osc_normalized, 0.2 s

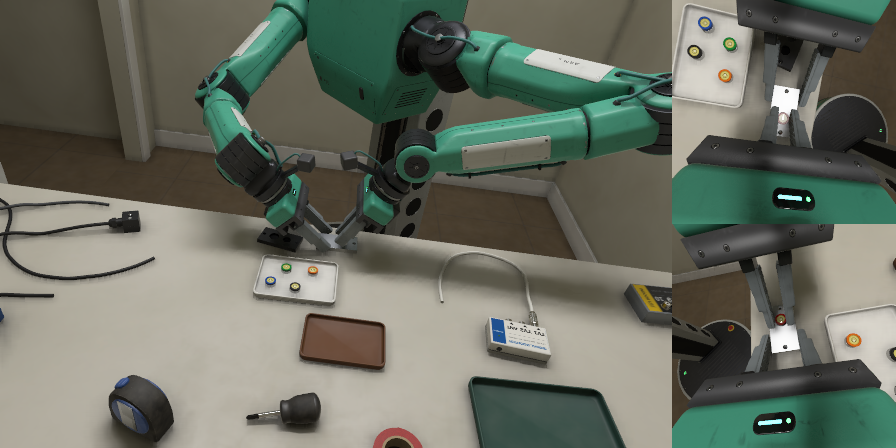R 421 334 16, -55 46 -69, 65 76 -1, 39. L 394 356 25, 36 -32 -87, -64 -77 1, 16. Camera 875 887 576, -53 -61 -59, -80 59 10

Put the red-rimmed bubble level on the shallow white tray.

[0.000, 0.000, 0.000, 0.000, 0.000, 0.000, 1.00, 0.025, 0.030, 0.086, 0.000, 0.000, 0.000, 1.00]
